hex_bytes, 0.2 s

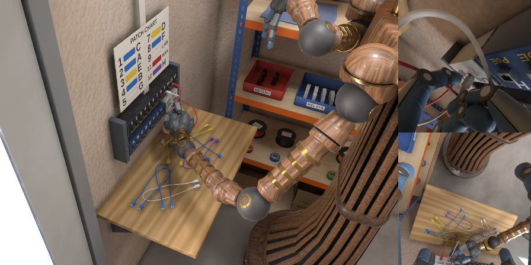R 384 662 1340, 13 97 -21, -71 -5 -70, 195, tips 0 -110 179, 109 0 179, 0 109 179, -109 0 179. L -57 1041 1346, -20 0 98, -98 0 -20, 0, tips 0 -21 148, 21 1 179, 0 24 104, -21 0 179. Base. Camera 1254, 3 66 75, 100 -5 0

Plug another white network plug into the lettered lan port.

7FD8058008008008000008008008008008008008008008008008008008037CC80184E8007F8FFF8007FD7F38008008008007FB810800800800800800800
